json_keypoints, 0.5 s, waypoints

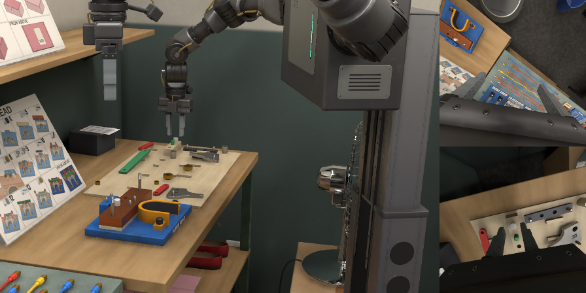R 347 -712 68, 0 0 -100, -92 40 0, 32. L 571 272 422, 0 0 -100, 0 100 0, 110. Base. Camera 580 1498 665, -17 -95 -28, -99 16 3
{"right": {"points": [347.0, -711.7, 188.4, 370.6, -722.1, 68.3, 322.7, -701.2, 68.4]}, "left": {"points": [571.6, 272.2, 541.5, 571.5, 337.2, 421.5, 571.4, 207.2, 421.6]}, "base": [0.0, 0.0, 0.000]}

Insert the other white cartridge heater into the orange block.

{"right": {"points": [346.7, -711.4, 167.3, 370.4, -721.8, 47.3, 322.5, -700.8, 47.4]}, "left": {"points": [571.7, 272.0, 541.6, 571.6, 337.0, 421.5, 571.5, 207.0, 421.6]}}
